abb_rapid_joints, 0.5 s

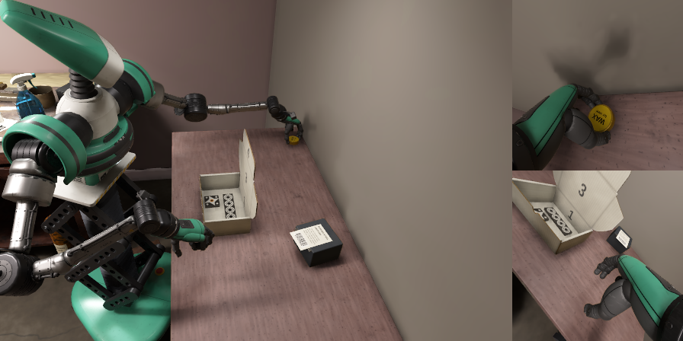R joints 18 56 -9 124 71 -75 -8, 431 -216 992, 1 2 -100, 71 70 2, 60, tips 14 9 124, 23 85 125, 6 84 125, -10 40 66, -22 39 60. L joints 46 39 -6 49 18 -59 39, 606 595 882, 14 -9 -99, -59 -80 -1, 50, tips 15 -13 124, 24 -78 125, 7 -79 125, -10 -42 56, -22 -42 51. Torso joints 299. Base. Camera 715 -818 1805, -15 77 -63, 97 24 6
T_ROB_R: MoveAbsJ [18.5,56.3,-9.4,123.7,71.3,-75.4,-8.2], vmax, fine, tool0;
T_ROB_R: g_MoveTo 60.4;
T_ROB_R: Set_thumb [14.4,9.1,124.4];
T_ROB_R: Set_index [23.4,84.8,125.0];
T_ROB_R: Set_middle [6.2,84.2,124.9];
T_ROB_R: Set_ring [-10.0,40.2,66.0];
T_ROB_R: Set_little [-21.5,38.6,59.9];
T_ROB_L: MoveAbsJ [45.6,39.3,-5.7,48.9,18.0,-58.7,39.2], vmax, fine, tool0;
T_ROB_L: g_MoveTo 49.9;
T_ROB_L: Set_thumb [14.9,-13.3,124.4];
T_ROB_L: Set_index [24.5,-78.0,125.5];
T_ROB_L: Set_middle [6.6,-78.5,124.8];
T_ROB_L: Set_ring [-9.7,-42.2,56.2];
T_ROB_L: Set_little [-21.8,-41.7,51.3];
Set_torso [299.5];
Set_base [0.0,0.0,0.0];

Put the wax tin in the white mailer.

T_ROB_R: MoveAbsJ [18.4,56.4,-9.4,123.7,71.3,-75.4,-8.2], vmax, fine, tool0;
T_ROB_R: Set_thumb [14.5,9.3,124.4];
T_ROB_R: Set_index [23.3,84.8,125.0];
T_ROB_R: Set_middle [6.1,84.3,124.9];
T_ROB_R: Set_ring [-10.0,40.2,65.8];
T_ROB_R: Set_little [-21.1,39.1,59.5];
T_ROB_L: MoveAbsJ [45.7,40.0,-5.3,51.3,18.4,-61.4,39.2], vmax, fine, tool0;
T_ROB_L: g_MoveTo 35.1;
T_ROB_L: Set_thumb [16.1,-25.5,123.3];
T_ROB_L: Set_index [22.6,-70.1,124.4];
T_ROB_L: Set_middle [6.0,-75.4,124.4];
T_ROB_L: Set_ring [-9.9,-41.7,56.7];
T_ROB_L: Set_little [-21.5,-41.7,51.3];
